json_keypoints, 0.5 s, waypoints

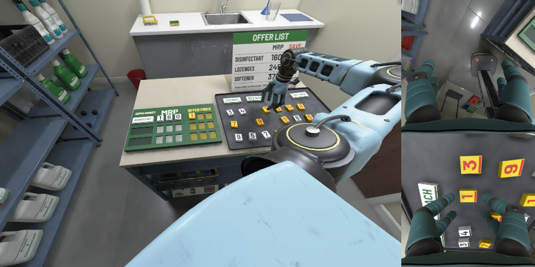R 284 -653 64, 0 1 -100, -88 48 0, 46, tips 19 -31 131, 19 31 131, -19 32 131, -19 -31 131. L 472 271 278, 0 0 -100, 0 -100 0, 112, tips 19 66 131, 19 -66 131, -19 -66 131, -19 66 131. Base. Head -40 54. Camera 108 -48 528, 45 -37 -81, -64 -77 0
{"right": {"points": [283.7, -653.9, 183.7, 312.7, -669.0, 63.6, 254.7, -637.6, 63.8], "thumb": [18.6, -30.9, 131.2], "index": [18.6, 31.2, 130.8], "middle": [-18.6, 31.8, 131.3], "ring": [-18.6, -31.2, 131.1]}, "left": {"points": [471.8, 271.4, 397.5, 471.6, 205.5, 277.6, 471.6, 337.2, 277.5], "thumb": [18.6, 66.1, 131.0], "index": [18.6, -66.1, 131.0], "middle": [-18.6, -66.1, 131.0], "ring": [-18.6, 66.1, 131.0]}, "base": [0.0, 0.0, 0.000], "head": [-0.698, 0.948]}

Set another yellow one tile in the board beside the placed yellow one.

{"right": {"points": [273.5, -671.1, 164.0, 302.1, -687.0, 43.9, 243.5, -655.6, 44.2], "thumb": [18.6, -31.1, 131.2], "index": [18.6, 31.8, 130.8], "middle": [-18.6, 31.7, 131.3], "ring": [-18.6, -31.1, 131.1]}, "left": {"points": [472.0, 272.0, 397.3, 471.9, 206.1, 277.4, 471.9, 337.8, 277.3]}, "base": [0.0, -0.1, 0.000], "head": [-0.686, 0.948]}
